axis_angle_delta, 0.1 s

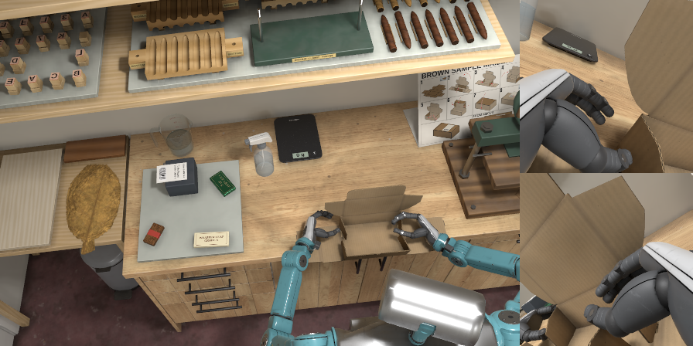R 497 -109 75, 8 99 -11, 99 -6 14, 16, tips 21 34 123, 21 65 125, 7 65 125. L 555 97 41, 25 -89 -38, -96 -27 0, 46, tips 15 -16 124, 21 -77 126, 4 -77 125. Base. Camera -240 290 1676, 54 2 -84, -8 -99 -8

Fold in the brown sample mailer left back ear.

right position: -0.2 -0.3 -1.8; rotation: 0.02 1.00 0.05 2.9; gripper: 2.2; thumb: -0.6 -0.6 0.1; index: 0.0 0.0 0.0; middle: -0.3 0.0 0.0
left position: -1.5 3.1 1.2; rotation: 0.88 0.19 -0.44 0.6; gripper: 4.3; thumb: 0.0 -0.3 0.0; index: 0.0 0.2 0.0; middle: 0.0 0.2 0.0
